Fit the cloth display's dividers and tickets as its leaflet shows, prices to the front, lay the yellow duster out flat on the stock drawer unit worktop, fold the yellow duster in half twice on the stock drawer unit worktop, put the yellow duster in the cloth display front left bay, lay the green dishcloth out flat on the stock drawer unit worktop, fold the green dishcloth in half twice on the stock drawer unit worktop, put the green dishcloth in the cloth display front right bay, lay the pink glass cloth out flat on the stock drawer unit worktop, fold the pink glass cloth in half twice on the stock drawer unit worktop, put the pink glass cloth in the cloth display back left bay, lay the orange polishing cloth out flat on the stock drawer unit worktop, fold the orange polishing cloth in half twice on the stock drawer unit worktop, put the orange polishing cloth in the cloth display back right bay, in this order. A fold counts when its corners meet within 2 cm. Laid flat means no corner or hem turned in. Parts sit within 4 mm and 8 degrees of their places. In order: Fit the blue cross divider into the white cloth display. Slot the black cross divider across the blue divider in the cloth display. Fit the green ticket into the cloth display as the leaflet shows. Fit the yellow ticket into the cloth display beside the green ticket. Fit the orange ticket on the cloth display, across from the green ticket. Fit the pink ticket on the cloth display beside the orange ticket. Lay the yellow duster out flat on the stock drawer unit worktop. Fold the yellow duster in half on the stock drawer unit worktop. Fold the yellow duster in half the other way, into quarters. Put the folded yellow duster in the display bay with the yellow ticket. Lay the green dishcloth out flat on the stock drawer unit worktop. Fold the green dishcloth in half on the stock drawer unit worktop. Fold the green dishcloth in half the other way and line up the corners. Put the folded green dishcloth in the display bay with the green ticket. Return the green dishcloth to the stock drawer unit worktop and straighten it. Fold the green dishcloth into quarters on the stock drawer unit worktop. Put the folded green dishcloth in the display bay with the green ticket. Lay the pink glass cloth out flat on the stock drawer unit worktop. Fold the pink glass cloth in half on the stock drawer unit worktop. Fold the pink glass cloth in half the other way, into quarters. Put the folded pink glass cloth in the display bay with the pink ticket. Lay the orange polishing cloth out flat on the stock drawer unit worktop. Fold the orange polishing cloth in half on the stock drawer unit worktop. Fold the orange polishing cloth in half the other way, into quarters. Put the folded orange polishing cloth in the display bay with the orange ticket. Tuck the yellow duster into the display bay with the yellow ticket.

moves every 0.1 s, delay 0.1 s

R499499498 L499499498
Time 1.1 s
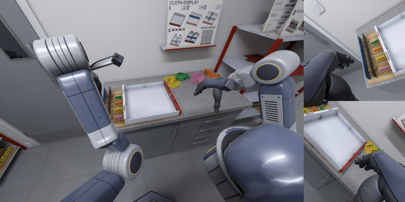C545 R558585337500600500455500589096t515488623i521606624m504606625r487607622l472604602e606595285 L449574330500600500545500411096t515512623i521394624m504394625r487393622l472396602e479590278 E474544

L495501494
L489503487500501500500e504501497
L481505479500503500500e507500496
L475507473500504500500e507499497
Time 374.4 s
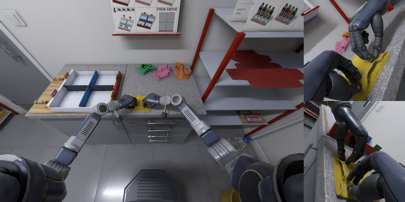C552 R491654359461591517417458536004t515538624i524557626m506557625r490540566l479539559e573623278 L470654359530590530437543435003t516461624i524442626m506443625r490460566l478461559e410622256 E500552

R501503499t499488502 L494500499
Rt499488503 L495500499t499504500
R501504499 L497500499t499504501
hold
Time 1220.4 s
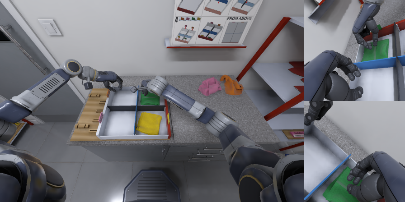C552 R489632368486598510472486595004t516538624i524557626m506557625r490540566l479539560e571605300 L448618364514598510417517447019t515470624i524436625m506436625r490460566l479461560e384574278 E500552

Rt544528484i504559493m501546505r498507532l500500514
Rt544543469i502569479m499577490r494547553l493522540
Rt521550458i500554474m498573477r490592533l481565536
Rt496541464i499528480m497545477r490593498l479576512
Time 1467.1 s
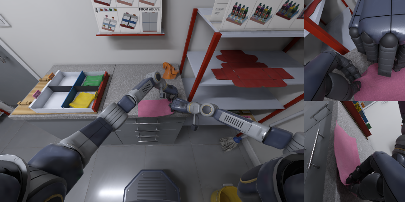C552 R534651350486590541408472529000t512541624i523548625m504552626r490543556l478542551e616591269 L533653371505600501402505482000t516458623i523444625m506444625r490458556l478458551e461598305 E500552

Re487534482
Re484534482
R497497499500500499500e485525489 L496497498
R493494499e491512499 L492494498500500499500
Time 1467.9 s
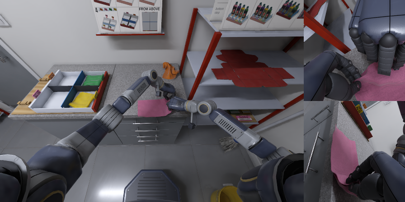C552 R528647350489591541407476527000t512541624i523548625m504552626r490543556l478542551e610603266 L526647370507600501402507483000t516458623i523444625m506445625r490458556l478458551e454601304 E500552

R482487497499499496500 L480486498500500498500
R480487498500498495500 L480487498500500497500
R479488498500497494500 L479489497500500497500
R479488497499497494500 L479489497501500497500
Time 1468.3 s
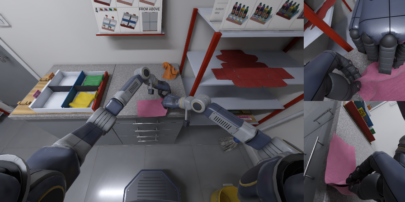C552 R520641349495592540405484525000t512541624i523548625m504552626r490543556l478542551e607601274 L518642370511599502402511482000t516458623i523444625m506445625r490458556l478458551e447604302 E500552

R478488497499497494500 L479489498500501497500
R479488498500497494500 L479489498500501497500
R478491498500497493500 L478492498501500497500
R477495497499496492500 L478497498501500496500
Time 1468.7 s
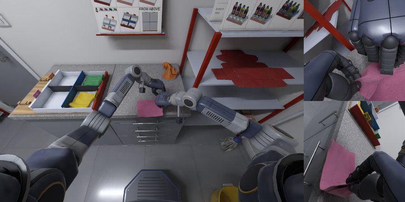C552 R511637348502592539402493521000t512541624i523548625m504552626r490543556l478542551e602597285 L509638369516599503403516483000t516458623i523444625m506445625r490458556l478458551e442607299 E500552

R476499497499496492500e481487530 L477500498500500496500
R476500498500496491500 L476501497500501496500
R477503497500495490500 L477503498501501495500e487504493
R478507497500495490500 L479506498501500495500
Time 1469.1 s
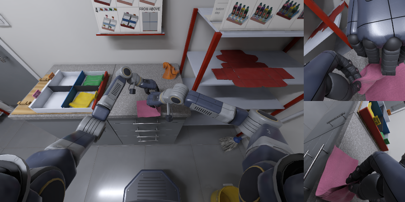C552 R502637347512592538401507514000t512541624i523548625m504552626r490543556l478542551e593592298 L499639369523597504404523484000t516458623i523444625m506445625r490458556l478458551e436610296 E500552

R479510497500495490500 L479510498501500495500
R480512497500495490500 L480511498501500495500
R482514497500495490500 L483513498500500495500
R485516497501495491500 L485515498500500496500
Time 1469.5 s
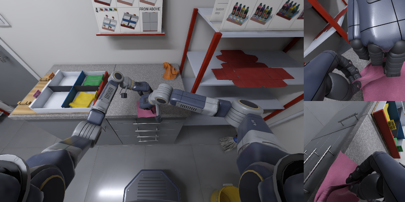C552 R494642347522589539402520508000t512541624i523548625m504552626r490543556l478542551e584590304 L492643368529596505406529484000t516458623i523444625m506444625r490458556l478458551e434613292 E500552

R489515498501496493500 L489514498500501497500
R492512498500497495500 L492510498501501498500
R496507498500498497500 L496505499501500498500
L499502499
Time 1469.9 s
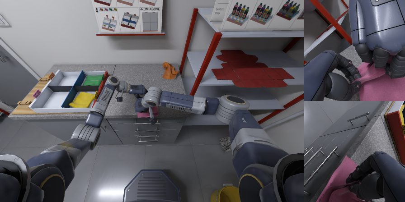C552 R490648346529587541405530502000t512541624i523548625m504552626r490543556l478542551e575589308 L488648368534594505407534485000t516458623i523444625m506444625r490458556l478458551e433615290 E500552

hold
R500499499
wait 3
L501499499
hold
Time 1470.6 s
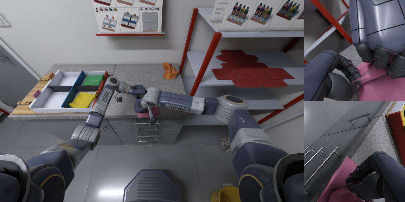C552 R490648346529587541405531502000t512541624i523548625m504552626r490543556l478542551e575589309 L488649368534594505407535485000t516458623i523444625m506444625r490458556l478458551e433615290 E500552

hold
R500500499 L499500498
R495502497 L494502497
R489504496 L488505496
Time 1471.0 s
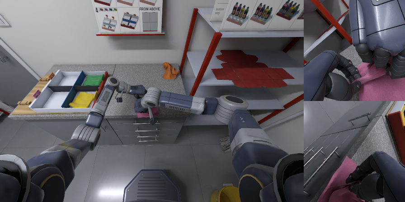C552 R489649346529587541405530502000t512541624i523548625m504552626r490543556l478542551e574590309 L487649368534594505407534485000t516458623i523444625m506444625r490458556l478458551e432615289 E500552

R486505495 L485507495
R486505495t505523491e486499504 L485506495r500499500
R491503496t505516493i498494497m502492495r500499502l500500501 L491503497t500491496i499506498m500505497r500500502l501501501
R496500498t504506498i500502500m502498498r500499504l500499503 L496500498t499502500i500499500m500498500r500501503l501501502
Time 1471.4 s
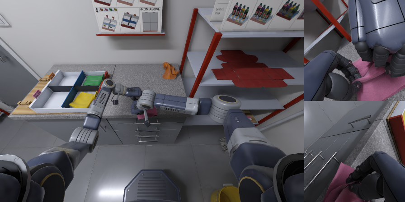C552 R484651344529587541405531502000t512541624i524548625m504552626r490543556l478542551e570590310 L482652366534594505407535485000t516458623i523444625m506444625r490457556l478458551e431616288 E500552

R498499499t503491500i500513501m502510499r501497507l501497506 L497499498t499509502i501494501m500494501r500502508l501502507
R497499499t502497500i500506500m500503499r500498507l501498506 L497499498t499510502m500494501r500501505
R496499498t501488500i499513499m500510499r500499505 L496499499t499513502i500491501m500491501
R496499498t500496500i500504499m500503500l500500503 L496498499t500505500i500497500m500496500r500500502l500500502
